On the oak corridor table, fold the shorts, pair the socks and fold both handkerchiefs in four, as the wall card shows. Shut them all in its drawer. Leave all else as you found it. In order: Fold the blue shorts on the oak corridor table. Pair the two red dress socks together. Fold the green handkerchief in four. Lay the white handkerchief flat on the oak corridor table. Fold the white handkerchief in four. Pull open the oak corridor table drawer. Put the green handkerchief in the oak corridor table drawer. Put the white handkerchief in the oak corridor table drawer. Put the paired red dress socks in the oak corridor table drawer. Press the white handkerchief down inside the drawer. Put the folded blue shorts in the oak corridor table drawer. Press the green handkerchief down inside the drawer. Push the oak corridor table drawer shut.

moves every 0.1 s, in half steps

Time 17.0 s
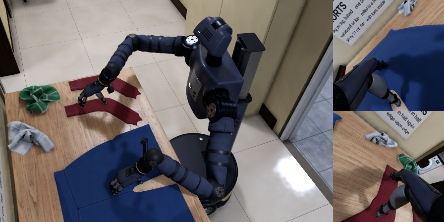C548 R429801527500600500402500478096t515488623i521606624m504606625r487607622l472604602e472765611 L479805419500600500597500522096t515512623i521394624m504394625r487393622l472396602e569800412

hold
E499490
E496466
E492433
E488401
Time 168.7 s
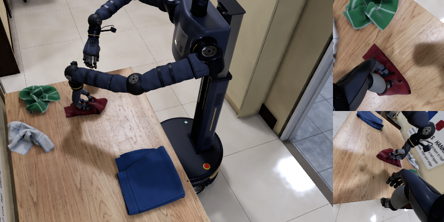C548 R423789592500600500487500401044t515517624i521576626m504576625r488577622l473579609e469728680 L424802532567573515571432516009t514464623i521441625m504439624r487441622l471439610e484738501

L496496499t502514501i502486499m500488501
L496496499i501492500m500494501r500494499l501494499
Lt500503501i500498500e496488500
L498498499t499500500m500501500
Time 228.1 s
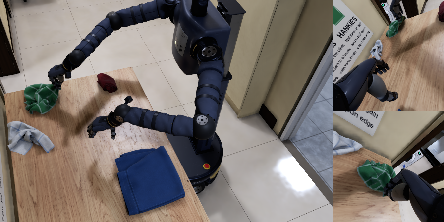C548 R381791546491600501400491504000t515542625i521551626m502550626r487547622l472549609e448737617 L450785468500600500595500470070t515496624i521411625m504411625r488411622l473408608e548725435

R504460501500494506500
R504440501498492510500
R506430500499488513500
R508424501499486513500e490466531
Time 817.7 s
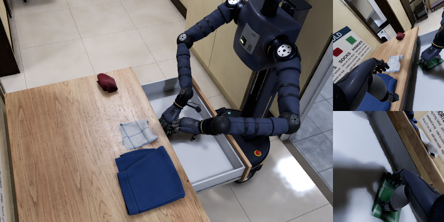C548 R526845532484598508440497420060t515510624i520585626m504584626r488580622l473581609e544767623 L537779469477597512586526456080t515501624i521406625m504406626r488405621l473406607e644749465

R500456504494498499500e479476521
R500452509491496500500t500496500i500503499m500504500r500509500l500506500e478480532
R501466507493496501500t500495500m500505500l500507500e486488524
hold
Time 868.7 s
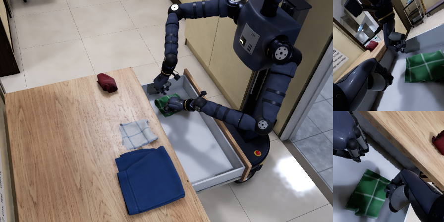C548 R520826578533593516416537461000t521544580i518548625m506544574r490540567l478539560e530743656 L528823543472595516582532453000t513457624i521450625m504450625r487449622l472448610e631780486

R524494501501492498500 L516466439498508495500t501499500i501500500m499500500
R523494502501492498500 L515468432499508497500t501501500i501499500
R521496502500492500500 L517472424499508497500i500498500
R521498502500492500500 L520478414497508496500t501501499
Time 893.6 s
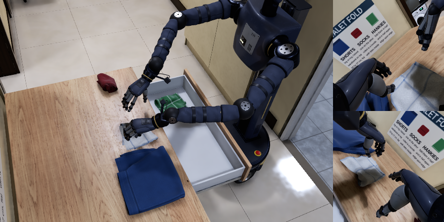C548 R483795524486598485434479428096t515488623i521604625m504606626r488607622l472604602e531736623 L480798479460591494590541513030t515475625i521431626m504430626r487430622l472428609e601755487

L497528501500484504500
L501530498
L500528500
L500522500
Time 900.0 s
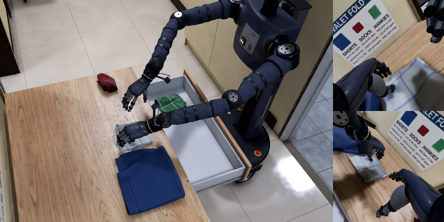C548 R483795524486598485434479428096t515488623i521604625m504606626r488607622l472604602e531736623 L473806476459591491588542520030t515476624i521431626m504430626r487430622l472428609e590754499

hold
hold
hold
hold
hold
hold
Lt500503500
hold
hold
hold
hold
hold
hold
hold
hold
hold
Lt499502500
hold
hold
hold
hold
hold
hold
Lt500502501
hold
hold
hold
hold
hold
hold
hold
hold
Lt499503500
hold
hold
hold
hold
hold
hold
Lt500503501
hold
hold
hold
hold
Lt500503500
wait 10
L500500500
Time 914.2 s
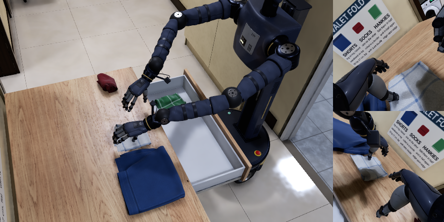C548 R483795524486598485434479428096t515488623i521604625m504606626r488607622l472604602e531736623 L472801476462592491590539521086t515504625i521401625m504403626r487400622l473405607e589749498

L513492506503498488500t500512498r500491499
L515494505504498487500i500495499r500496499
L517494506504498487500
L517494506503498488500
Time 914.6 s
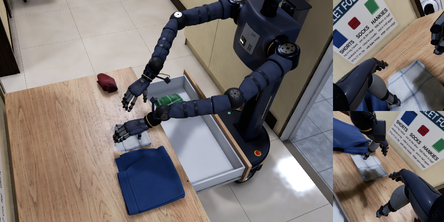C548 R483795524486598485434479428096t515488623i521604625m504606626r488607622l472604602e531736623 L475799477471595493593530523096t515512623i521394624m504394625r487394621l473399604e590747495

L517496506503496488500
L519496507504496487500
L519496507503498486500
L517496506503498486500
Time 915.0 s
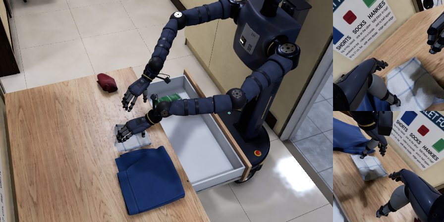C548 R483795524486598485434479428096t515488623i521604625m504606626r488607622l472604602e531736623 L480799478480598495594521526096t515512623i521394624m504393625r487394621l473399604e591745492

L517498506503498488500
L518500509503498488500
L521504508504498487500
L522504509504498487500
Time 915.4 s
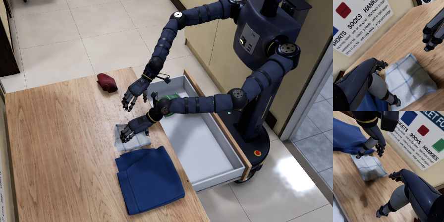C548 R483795524486598485434479428096t515488623i521604625m504606626r488607622l472604602e531736623 L484799480489599497595511528096t515512623i521394624m504393625r487394621l473399604e592744491

L522506509504498487500
L522508509503498488500
L519510507503498488500
L513514504503498488500
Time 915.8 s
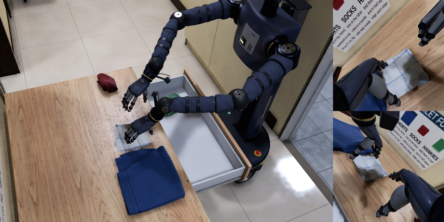C548 R483795524486598485434479428096t515488623i521604625m504606626r488607622l472604602e531736623 L489801481498600500596502529096t515512623i521394624m504393625r487394621l473399604e593743490

L505514504503498490500
L502516501
L500516500
L500514500
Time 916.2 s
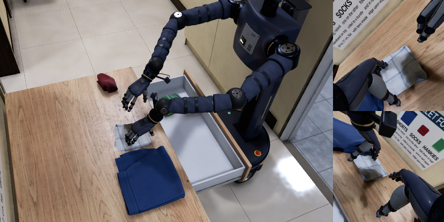C548 R483795524486598485434479428096t515488623i521604625m504606626r488607622l472604602e531736623 L489805482501600500595498530096t515512623i521394624m504393625r487394621l473399604e591744492

hold
hold
hold
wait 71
L500504500
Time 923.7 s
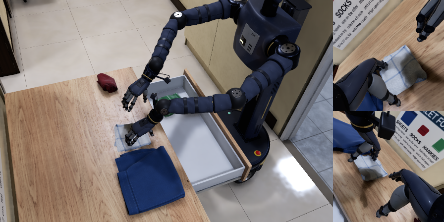C548 R483795524486598485434479428096t515488623i521604625m504606626r488607622l472604602e531736623 L489805482501600500595499530096t515512623i521394624m504393625r487394621l473399604e591745492

L500510500e496496503
L500512500
L500510500
L502508501
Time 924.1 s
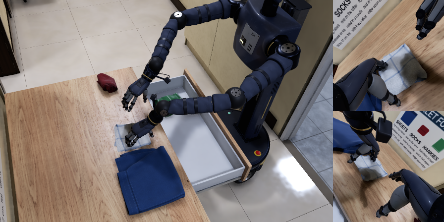C548 R483795524486598485434479428096t515488623i521604625m504606626r488607622l472604602e531736623 L489807482501600500595499530096t515512623i521394624m504393625r487394621l473399604e591745493

hold
hold
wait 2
Lt503486501
Lt504479503
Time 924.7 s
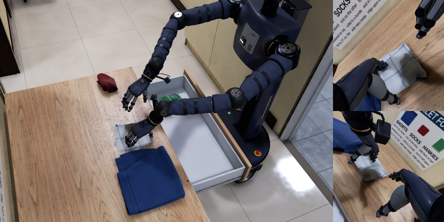C548 R483795524486598485434479428096t515488623i521604625m504606626r488607622l472604602e532736623 L489808482501600500595499530096t516504624i521394624m504393625r487394621l473399604e591745493

Lt504469503
Lt503472500
Lt502478499
hold
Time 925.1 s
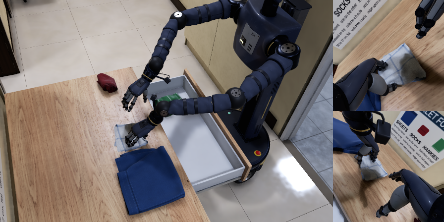C548 R483795524486598485434479428096t515488623i521604625m504606626r488607622l472604602e532736623 L489808481501600500595499530064t520473625i521394624m504393625r487394621l473399604e591745493

hold
hold
hold
hold
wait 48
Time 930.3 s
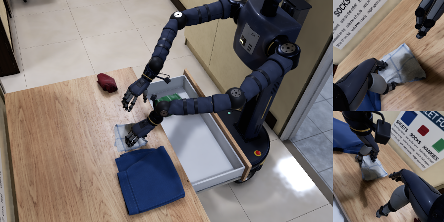C548 R483795524486598485434479428096t515488623i521604625m504606626r488607622l472604602e531736623 L489808481501600500595499530061t520470625i521394624m504393625r487394621l472397603e591745493

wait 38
Lt497530500
Lt496533500
Lt496529499
Lt497518497
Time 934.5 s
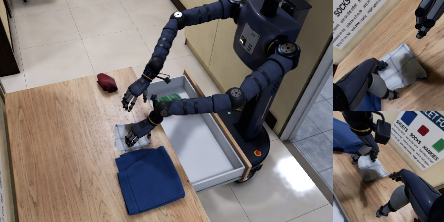C548 R483795524486598485434479428096t515488623i521604625m504606626r488607622l472604602e532736623 L489808481501600500595499530091t517500625i521394624m504393625r487394621l472397603e591745493

Lt498512497
Lt499508498
hold
hold
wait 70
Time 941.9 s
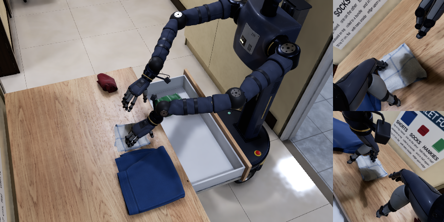C548 R483795524486598485434479428096t515488623i521604625m504606626r488607622l472604602e531736623 L489808481501600500595499530096t515512623i521394624m504393625r487394621l472397603e591745493

L498500499t500487501i500507501m500508500r500507500l500506503
L496500500498500499500t500482501i500512501m500513500r500513500l500510505
L494498499t500484501i500513501m500513500r500513500l500510505
L494500499498500499500t500493500i500512500m500513500r500512500l500505502
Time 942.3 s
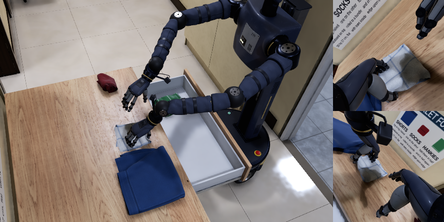C548 R483795524486598485434479428096t515488623i521604625m504606626r488607622l472604602e532736623 L488808481502600500595499530073t515495624i521407625m504406625r487407621l472408608e590745494

L494500499498500499500t500493501i500503501m500502501r500505500
L495500497t501480499i500509500m500504500r500504500l500503501
L495500497498500499500t502468496i500514500m500507500r500503500l500503501
L494500499t502472494i500515499m500508499r500504500l500504501
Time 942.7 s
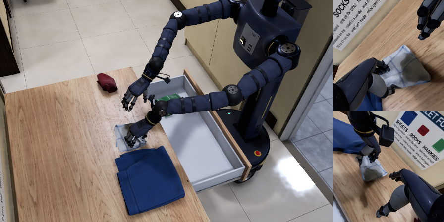C548 R483795524486598485434479428096t515488623i521604625m504606626r488607622l472604602e532736623 L487808481502600498595498530039t516471623i521420626m504414625r487413621l473411609e588744497

L494500499498500499500t501484496i500512498m500510499r500509500l500509500
L494500499498500499500t500497500i500507499m500509500r500512500l500512500
L494498499t499504502i500503499m500507500r500511500l500510499
L495498497498500499500t499506503i500500501r500508500l500507500
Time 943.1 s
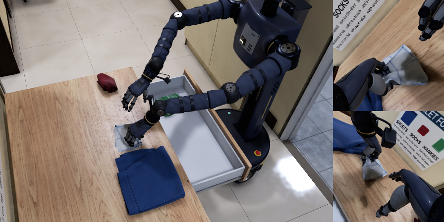C548 R483795524486598485434479428096t515488623i521604625m504606626r488607622l472604602e532736623 L486808480503600497595498530023t516465621i521429624m504424625r487425621l473424609e586744500

L494500499t499506502m500502500r500506500l500505500
L494500499497500501500t499505502i500499501
L495498497r500503500l500502500
L495500497498500499500t500503501l500502500
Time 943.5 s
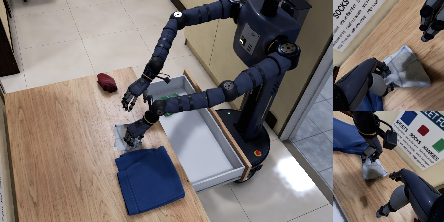C548 R483795524486598485434479428096t515488623i521604625m504606626r488607622l472604602e532736623 L485807480503600496595498530029t515470624i521428625m504425625r487431621l473428609e584743502

L496500500m500501501
L499500502r500501500
Lt500501500
hold
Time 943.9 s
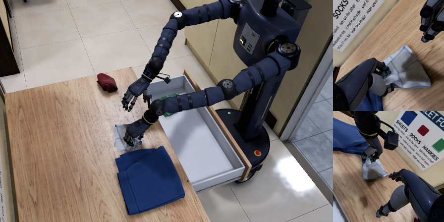C548 R483795524486598485434479428096t515488623i521604625m504606626r488607622l472604602e532736623 L484808480503600496595498530030t515472624i521428625m504426626r487432621l473429609e583743504

Ll500501500
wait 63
Li500494500m500495500r500495500l500495500
Li500486501m500489501r501488501l503494500
Lm500486502r501487502l502488499
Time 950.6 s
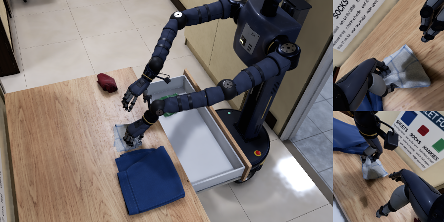C548 R483795524486598485434479428096t515488623i521604625m504606626r488607622l472604602e532736623 L484808480503600496595498530036t515472624i521422626m504421626r488426622l474426609e583743504

Li500491500m500486501r501487501l502488498
Li500494500m500487500r500486500l500489498
Li500495500m500488499r499486499l499493499
Lm500489498r499486499l499496500
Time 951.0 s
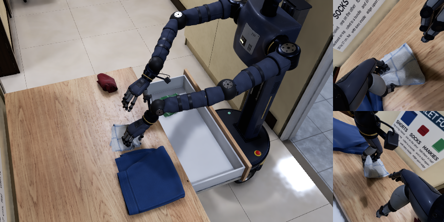C548 R483795524486598485434479428096t515488623i521604625m504606626r488607622l472604602e532736623 L484807480503600496595498530049t515473624i521411626m504405627r488408623l475413607e583743504

Li500497500r499489499l499497500
Li500497500r500493499l500497500
Ll500496499
Li500497500l499496499
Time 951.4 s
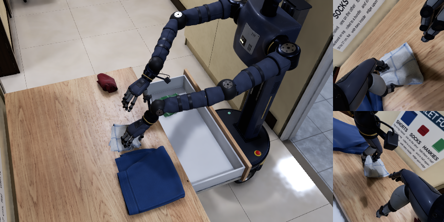C548 R483795524486598485434479428096t515488623i521604625m504606626r488607622l472604602e531736623 L484808480503600496595498530055t515473624i521408626m504398625r487397622l474408607e583743504

Ll499496499
Li500497500l499497499
Li500497500l499497499
Li500497500l499497499
Li500496499
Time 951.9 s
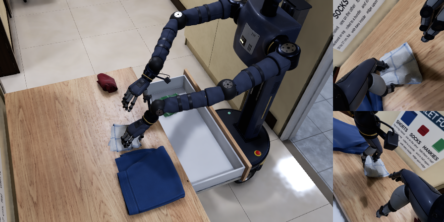C548 R483795524486598485434479428096t515488623i521604625m504606626r488607622l472604602e531736623 L484808480503600496595498530057t515473624i521403626m504398625r488397621l473402605e583743504

Li500496499l500498499
Li500496499l500497499
Li500498500
Li500499500
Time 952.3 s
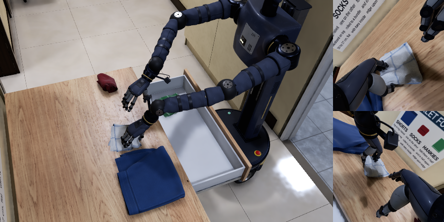C548 R483795524486598485434479428096t515488623i521604625m504606626r488607622l472604602e531736623 L484808480503600496595498530059t515473624i521398625m504398625r488397621l473399604e583743504

Li500499500
hold
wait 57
L502498501
L509496504
